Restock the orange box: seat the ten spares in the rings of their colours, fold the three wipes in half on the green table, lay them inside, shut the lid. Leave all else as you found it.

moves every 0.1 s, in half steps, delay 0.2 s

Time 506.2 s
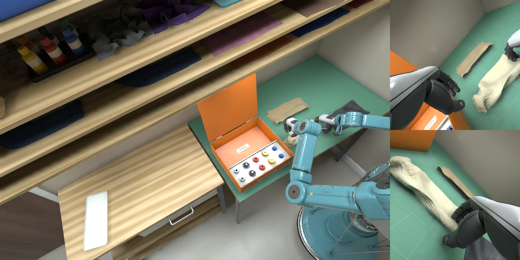C556 R645790424500600500451500587043t515518624i521576625m504576625e728740384 L593762404500600500531500405021t515471624i521436625m504435626e577731314

R495458506502468501500m500499500 L495484473508512502500
R494466508500464500500t500509498i499494499m500497499 L494484472510512503500
R494480508500464500500t500501500i500498500m500499500 L492484471511512501500
R493488510500464500500i500501500 L492484471511512501500
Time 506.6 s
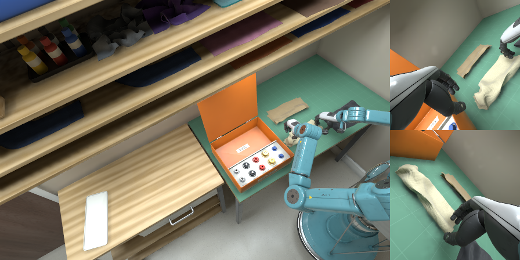C556 R644783425500600500435500576032t515523624i521570625m504571625e731736390 L592759400499600505524505403031t515476624i521430625m504430625e573730306

R493492510500464500500 L493484470511514501500
R491492509500464500500 L492484471511514501500
R491494509498464499500 L490486471510512503500
R491494509498462499500 L490486471510512503500
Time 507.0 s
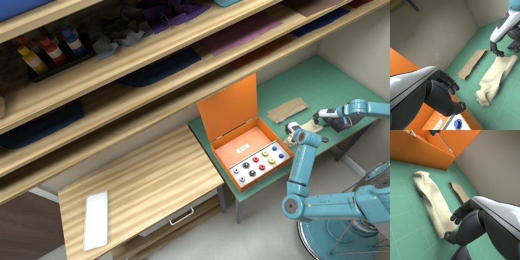C556 R642781427501600500417501556030t515524624i521569625m504570625e733731396 L590756394499599513515513402031t515476624i521430625m504430625e568728296

R492496512500462500500 L490486471511514501500
R493498510500464500500 L488488470511514501500
R493498510499464502500 L487490471511514501500
R491498509500464500500 L487490471511514501500
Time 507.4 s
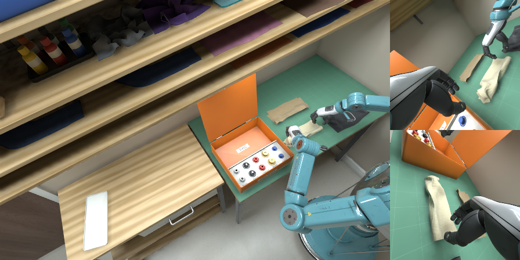C556 R640779429501600500405501531031t515524624i521570625m504570625e732726402 L588752388500598521505521402031t515476624i521430625m504430625e564723286

R494502508500464500500 L487490471511514501500
R492504507500464500500 L486492473510514498500
R494506508500464500500 L486492473510514498500
R494508508501462498500 L484492474510514498500
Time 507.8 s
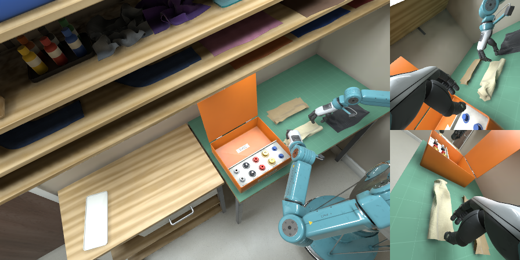C556 R639779430501600500400501509031t515524624i521570625m504570625e729723405 L586750383501596528497528404031t515476624i521430625m504430625e560718278

R494512508501462498500 L486494475510516498500
R495514506501464498500 L486496475510516498500
R495516506500464500500 L484496474510514498500
R495524502500470500500 L485496477507512499500
